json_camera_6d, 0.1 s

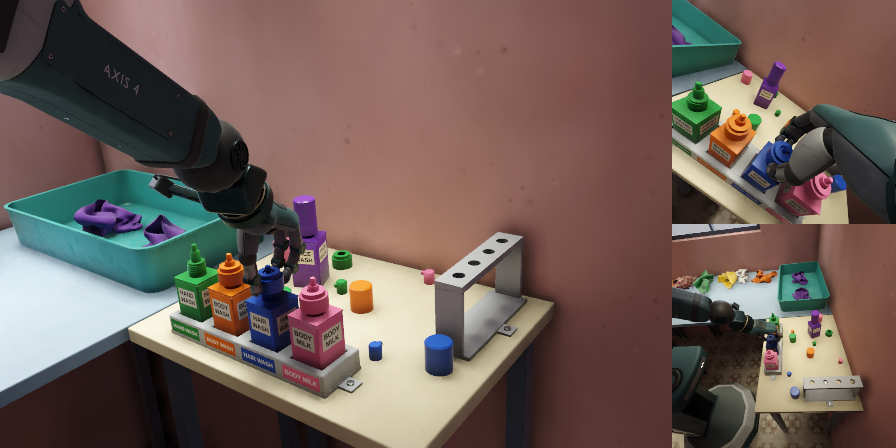R -88 71 816, -7 89 46, 58 -34 74, 30, tips 15 24 124, 24 69 125, 6 70 125. Base. Camera 1269, -7 -93 -35
{"arm": {"position": [-0.088, 0.071, 0.816], "rotation": [-0.809, -0.317, 0.495, 0.584, -0.336, 0.739], "gripper": 0.030, "thumb": [0.015, 0.024, 0.124], "index": [0.024, 0.069, 0.125], "middle": [0.006, 0.070, 0.125]}, "base": [0.000, 0.000, 0.000]}

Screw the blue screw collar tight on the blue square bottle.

{"arm": {"position": [-0.087, 0.073, 0.814], "rotation": [-0.539, -0.657, 0.527, 0.820, -0.265, 0.507], "gripper": 0.015, "thumb": [0.016, 0.036, 0.122], "index": [0.023, 0.065, 0.124], "middle": [0.006, 0.064, 0.123]}, "base": [0.000, 0.000, 0.000]}
